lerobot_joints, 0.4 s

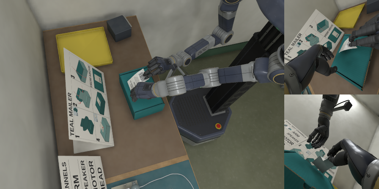R joints 28 -11 -49 95 9 19 -27, 518 -16 173, 92 14 -36, 32 23 92, 0, tips 14 42 123, 24 51 125, 6 52 125, -10 43 56, -22 42 51. L joints -35 45 41 89 -5 -94 -41, 562 80 172, 1 -1 -100, -82 57 -1, 33, tips 15 -23 124, 21 -71 125, 4 -71 125, -13 -72 122, -27 -74 109. Torso joints 594. Base. Camera 735 460 1058, -17 -39 -90, -96 28 6
{"right_j1.pos": 27.6, "right_j2.pos": -11.1, "right_j3.pos": -48.6, "right_j4.pos": 94.6, "right_j5.pos": 8.5, "right_j6.pos": 19.3, "right_j7.pos": -27.4, "right_grip.pos": 0, "right_thumb_x.pos": 14.1, "right_thumb_y.pos": 42.5, "right_thumb_z.pos": 123.0, "right_index_x.pos": 23.6, "right_index_y.pos": 51.2, "right_index_z.pos": 125.2, "right_middle_x.pos": 6.1, "right_middle_y.pos": 52.2, "right_middle_z.pos": 124.5, "right_ring_x.pos": -9.9, "right_ring_y.pos": 43.0, "right_ring_z.pos": 55.5, "right_little_x.pos": -22.1, "right_little_y.pos": 42.1, "right_little_z.pos": 51.0, "left_j1.pos": -35.1, "left_j2.pos": 44.9, "left_j3.pos": 41.2, "left_j4.pos": 88.9, "left_j5.pos": -4.7, "left_j6.pos": -94.1, "left_j7.pos": -41.2, "left_grip.pos": 35, "left_thumb_x.pos": 15.3, "left_thumb_y.pos": -22.8, "left_thumb_z.pos": 124.4, "left_index_x.pos": 21.3, "left_index_y.pos": -71.2, "left_index_z.pos": 125.2, "left_middle_x.pos": 3.9, "left_middle_y.pos": -71.2, "left_middle_z.pos": 125.2, "left_ring_x.pos": -12.5, "left_ring_y.pos": -72.1, "left_ring_z.pos": 121.7, "left_little_x.pos": -27.5, "left_little_y.pos": -73.6, "left_little_z.pos": 109.4, "t1.pos": 594.0, "forward.pos": 0.0, "left.pos": 0.0, "turn_left.pos": 0.0}

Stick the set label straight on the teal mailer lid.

{"right_j1.pos": 22.4, "right_j2.pos": -10.7, "right_j3.pos": -43.3, "right_j4.pos": 93.3, "right_j5.pos": 3.5, "right_j6.pos": 20.6, "right_j7.pos": -22.6, "right_grip.pos": 0, "right_thumb_x.pos": 16.8, "right_thumb_y.pos": 50.1, "right_thumb_z.pos": 120.1, "right_index_x.pos": 22.0, "right_index_y.pos": 45.9, "right_index_z.pos": 123.5, "right_middle_x.pos": 5.7, "right_middle_y.pos": 49.7, "right_middle_z.pos": 123.6, "right_ring_x.pos": -10.0, "right_ring_y.pos": 43.2, "right_ring_z.pos": 55.2, "right_little_x.pos": -21.8, "right_little_y.pos": 42.2, "right_little_z.pos": 51.2, "left_j1.pos": -36.7, "left_j2.pos": 44.5, "left_j3.pos": 40.7, "left_j4.pos": 87.7, "left_j5.pos": -5.1, "left_j6.pos": -92.1, "left_j7.pos": -39.4, "left_grip.pos": 35, "left_thumb_x.pos": 15.4, "left_thumb_y.pos": -22.5, "left_thumb_z.pos": 124.5, "left_index_x.pos": 21.2, "left_index_y.pos": -71.3, "left_index_z.pos": 125.2, "left_middle_x.pos": 3.9, "left_middle_y.pos": -71.3, "left_middle_z.pos": 125.3, "left_ring_x.pos": -12.6, "left_ring_y.pos": -72.3, "left_ring_z.pos": 121.8, "left_little_x.pos": -27.0, "left_little_y.pos": -74.0, "left_little_z.pos": 109.1, "t1.pos": 594.0, "forward.pos": 0.2, "left.pos": -0.1, "turn_left.pos": 0.0}
